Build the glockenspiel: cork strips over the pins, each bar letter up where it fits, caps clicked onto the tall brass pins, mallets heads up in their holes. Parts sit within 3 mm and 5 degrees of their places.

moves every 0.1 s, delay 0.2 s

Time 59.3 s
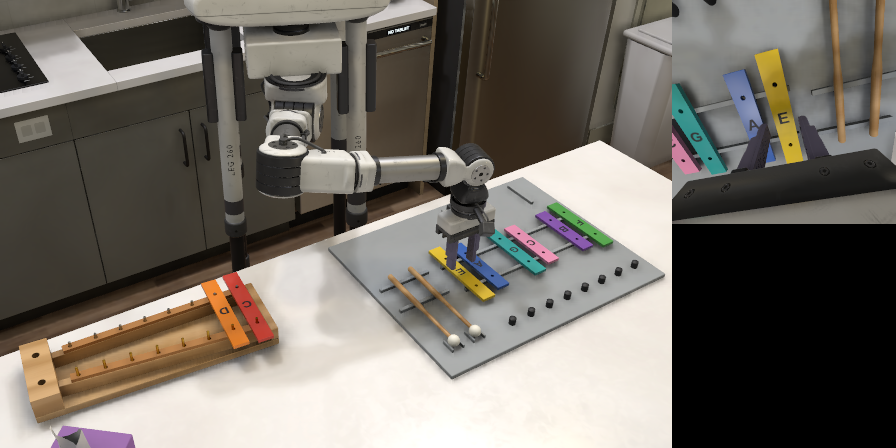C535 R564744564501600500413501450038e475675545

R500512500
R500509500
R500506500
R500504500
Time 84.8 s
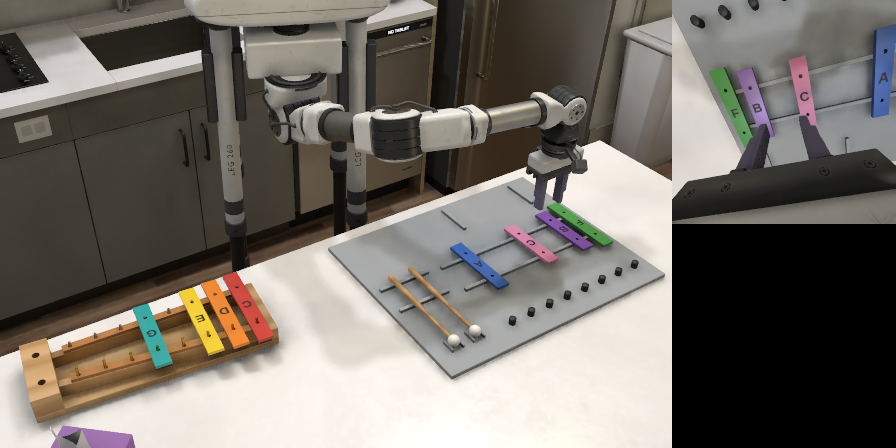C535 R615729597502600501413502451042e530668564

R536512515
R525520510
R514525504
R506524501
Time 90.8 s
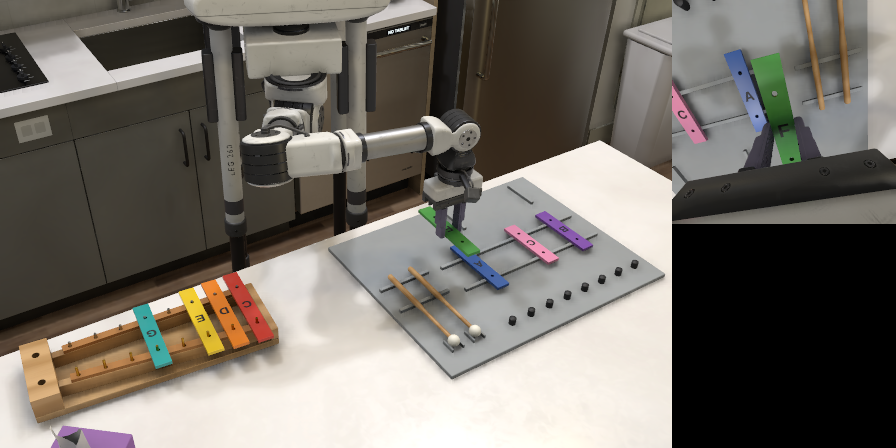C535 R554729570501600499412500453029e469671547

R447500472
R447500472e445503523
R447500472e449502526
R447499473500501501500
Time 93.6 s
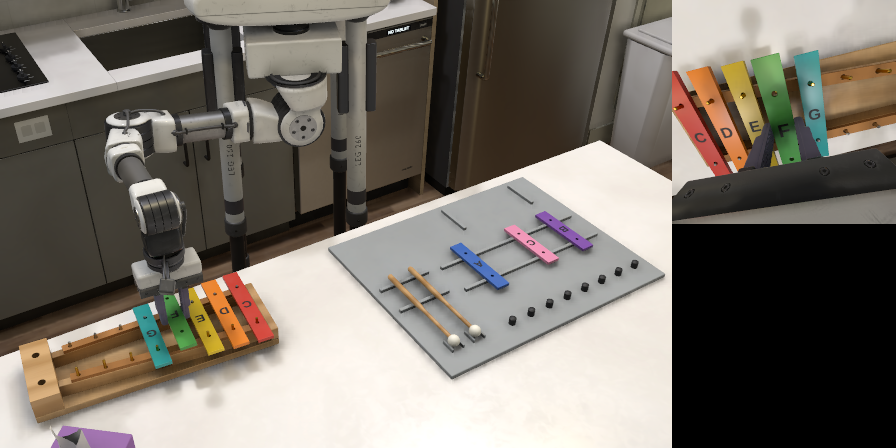C535 R426736515501600498409500457029e395689600

hold
R500500500
R500503500
R500505500
R500506500
R500506500
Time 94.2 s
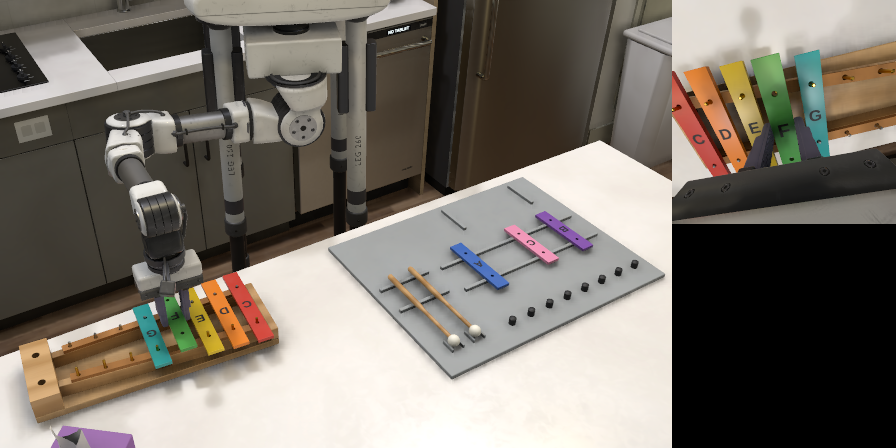C535 R426737515501600498409500457029e395689600

R500506500
R500506501
R500506500
R501506500
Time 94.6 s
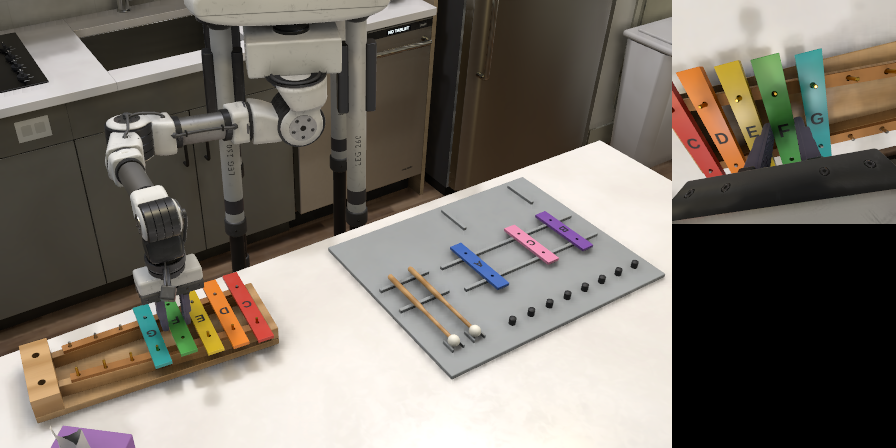C535 R426740515501600498409500458029e394691600

R501506500
R500505501
R500504501
hold
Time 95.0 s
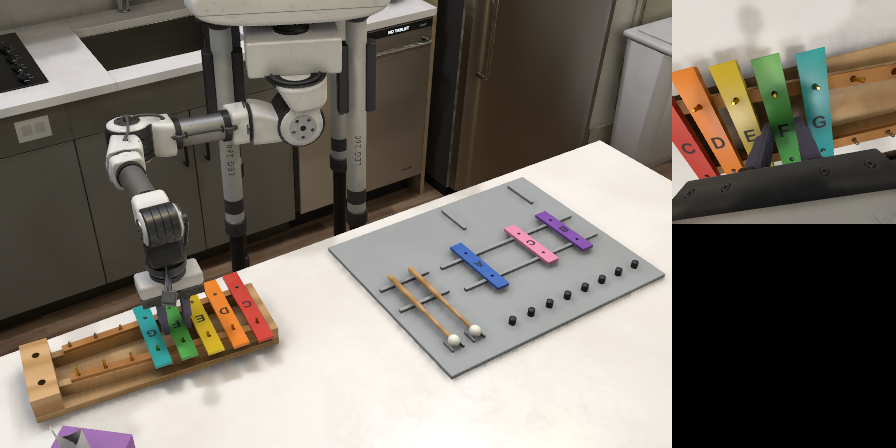C535 R426742515501600498409500458029e394692600

R501501500
hold
hold
R501501500500500500510
R501501500500500500507
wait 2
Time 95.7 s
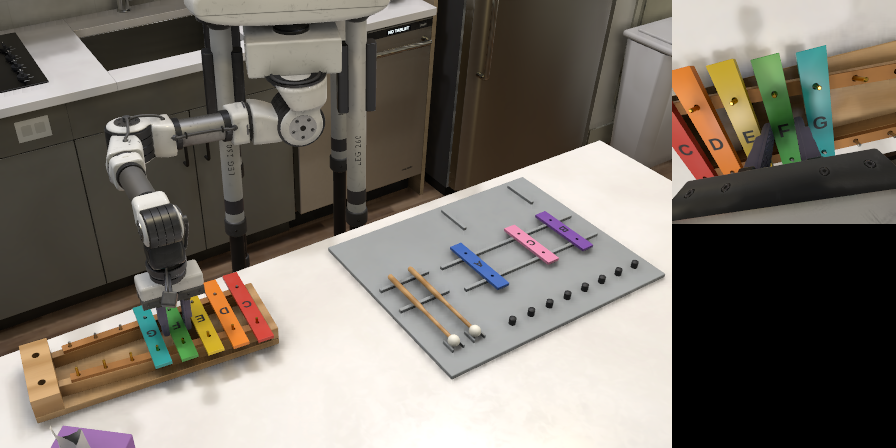C535 R426743515501600498409500458029e394692600

hold
hold
R500495500
R501487500
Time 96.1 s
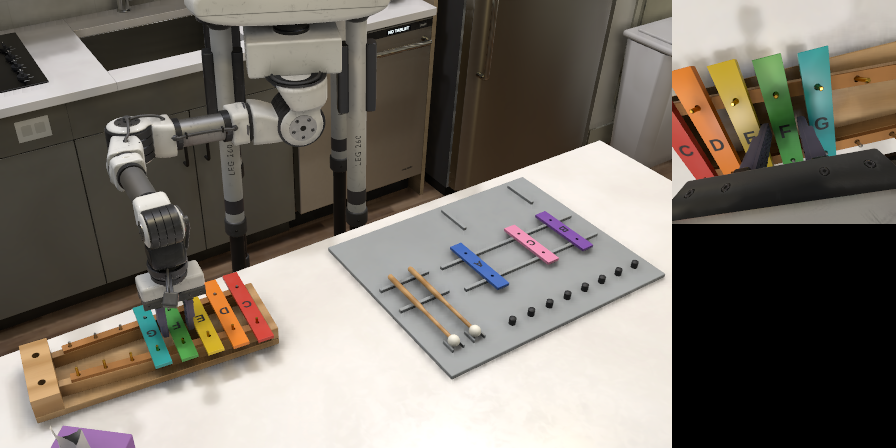C535 R427743515501600498409500458036e394692600

R506477502
R515469506
R529470511500499500503e503487496
R542480515e504492493
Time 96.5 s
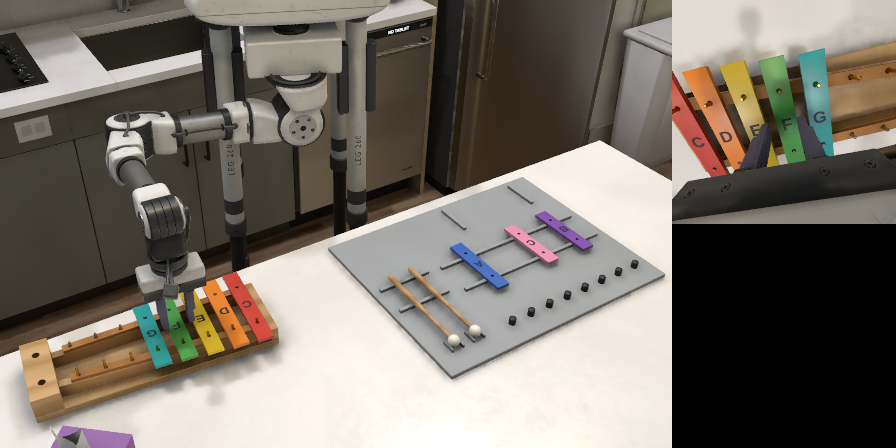C535 R428737515501600498409500458036e394690600

R551491518501499500500
R554497520501499499500
R554500520501499499505
R555500520500499500500
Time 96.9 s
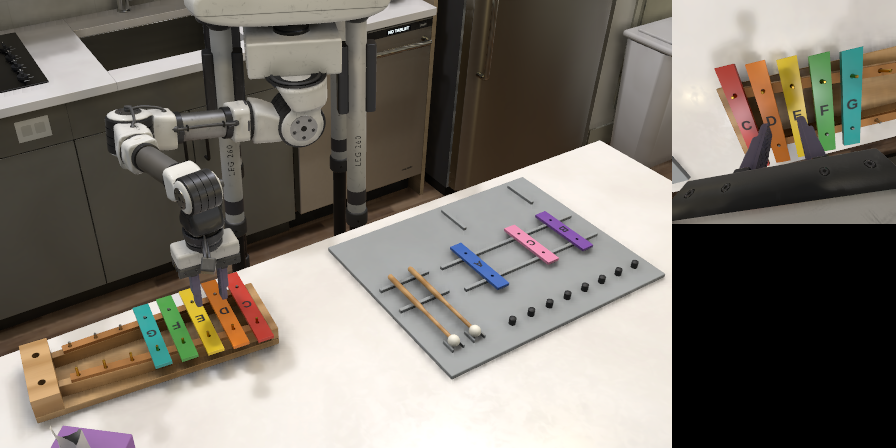C535 R445729522501600498410500457039e396686598

R555500520500499500500
R555500520
R554500520501499499500
R554500520
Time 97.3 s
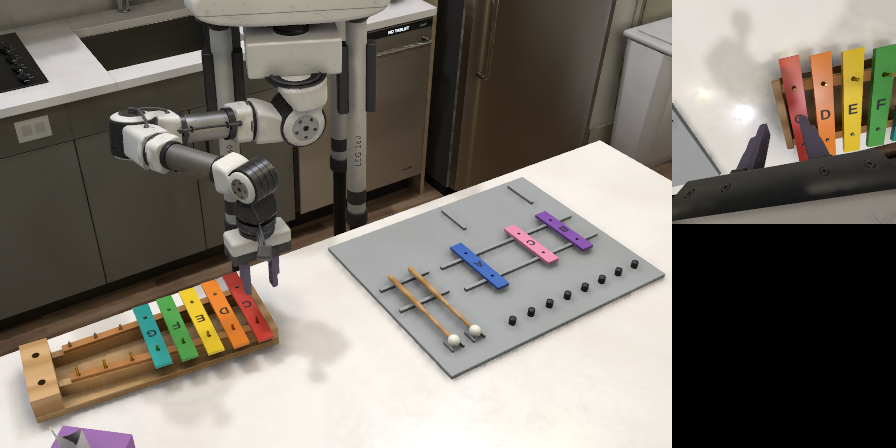C535 R467729530501600499411500455041e399683591

R555500520500499500500e522495469
R555500520500499500500
R555500520
R554500520500499499500
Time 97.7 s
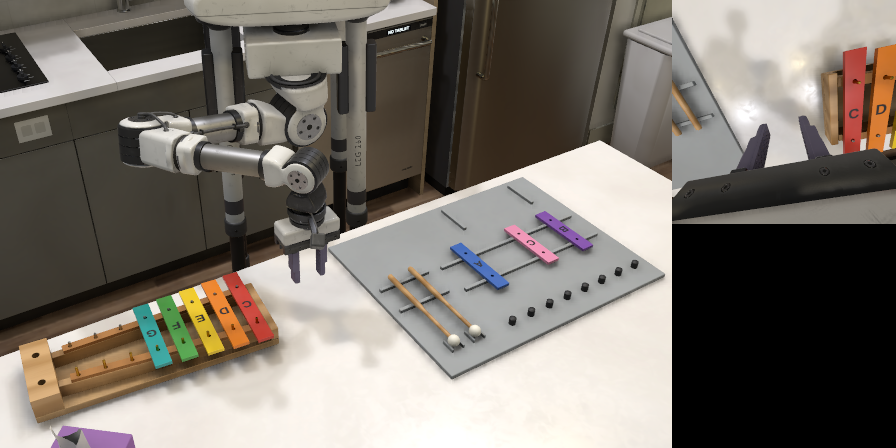C535 R489729538501600499411500454041e407680580

R555500520
R554500520500499500500
R555500520500499500500
R555500520
